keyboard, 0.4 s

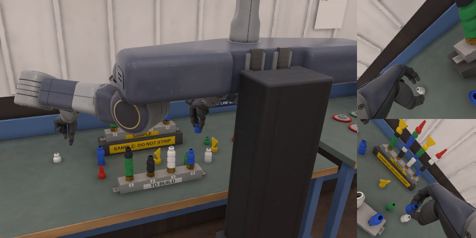R 88 509 1121, 5 99 13, -48 -9 87, 12, tips 14 31 124, 24 57 126, 6 58 125, -10 42 56, -22 41 51. L -427 593 1142, -13 99 2, 49 9 -87, 37, tips 15 -21 124, 24 -73 125, 6 -73 125, -10 -40 66, -22 -39 60. Base. Camera 1555, 1 40 92, 100 -2 0

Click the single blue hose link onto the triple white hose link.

R> a78 r8 s71 q11 x12 thumb 1 -1 1 index 0 -2 -1 ring 0 1 0 L> a60 f30 w11 q5
